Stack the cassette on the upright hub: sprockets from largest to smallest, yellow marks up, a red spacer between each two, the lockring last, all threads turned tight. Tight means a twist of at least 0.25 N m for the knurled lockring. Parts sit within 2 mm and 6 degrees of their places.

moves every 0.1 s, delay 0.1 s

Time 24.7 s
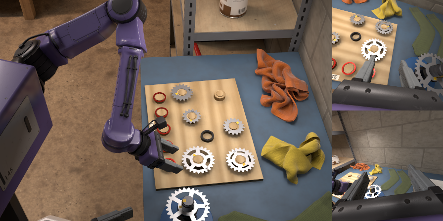C550 R483714351589507545546491412094e359717289 L503773434571569511516499401058e468691500

L492538523500489502500
L496531512500492501500
L498520505
hold
hold
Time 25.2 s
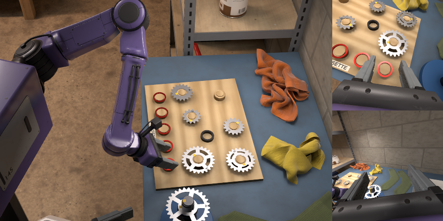C550 R483714351589507545546491412094e359717289 L498788446566571523533499406058e471698500

hold
hold
hold
L500506500
L500512500
L500516501
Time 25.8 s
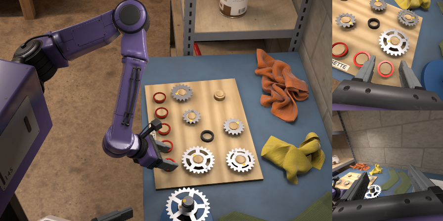C550 R483714351589507545546491412094e359717289 L498789446566571523533499406058e471699500

L500515501
L500510500
L500506500
hold
hold
